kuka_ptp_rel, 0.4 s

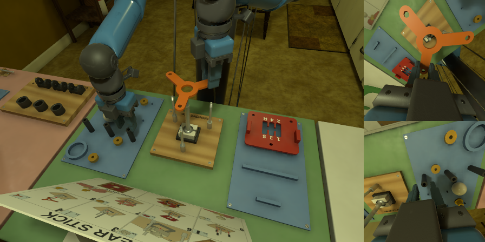R joints -8 0 86 0 -86 8, 428 -169 84, -1 0 -100, -1 -100 0, 32. L joints -32 -8 119 0 -112 -22, 333 60 222, 0 1 -100, -80 -60 0, 23. Torso joints 830. Base. Camera 738 123 558, -59 -22 -77, -28 96 -6

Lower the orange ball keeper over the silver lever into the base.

R: PTP_REL {A1 0.20, A2 0.00, A3 -0.19, A4 0.00, A5 0.37, A6 -0.24}
L: PTP_REL {A1 -0.44, A2 -0.94, A3 -7.95, A4 -0.01, A5 8.83, A6 0.44}
L: GRIP(13.7)
